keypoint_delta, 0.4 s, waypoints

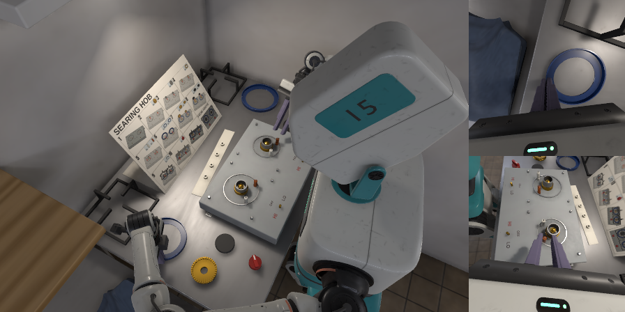R 157 908 767, -38 80 -47, -77 0 63, 22. L -237 1017 336, 0 100 0, 4 0 100, 2. Base. Camera 1032, -1 81 58, 100 1 0

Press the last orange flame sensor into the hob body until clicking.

R486487471515528544525528555 L500500500500500496500500505 B500500500
